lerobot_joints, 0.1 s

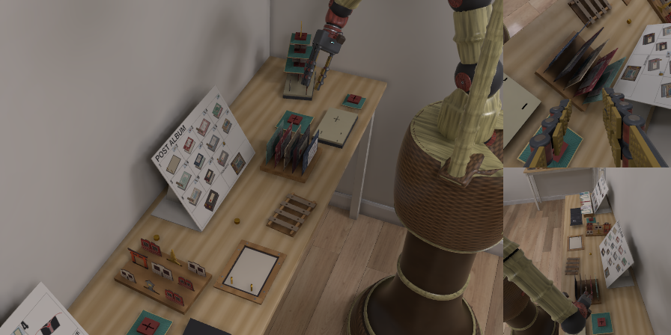R joints 21 25 48 67 39 66 -14, 599 -51 242, -5 63 -77, 54 67 51, 39. Torso joints 411. Base. Camera -338 1459 1447, 46 -57 -67, -79 -62 -1
{"j1.pos": 21.4, "j2.pos": 25.2, "j3.pos": 48.1, "j4.pos": 66.6, "j5.pos": 39.0, "j6.pos": 65.5, "j7.pos": -14.3, "grip.pos": 29, "t1.pos": 411.0, "forward.pos": 0.0, "left.pos": 0.0, "turn_left.pos": 0.0}

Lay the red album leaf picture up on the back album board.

{"j1.pos": 22.9, "j2.pos": 36.2, "j3.pos": 44.3, "j4.pos": 61.2, "j5.pos": 42.8, "j6.pos": 75.2, "j7.pos": -3.1, "grip.pos": 22, "t1.pos": 411.0, "forward.pos": 0.0, "left.pos": 0.0, "turn_left.pos": 0.0}
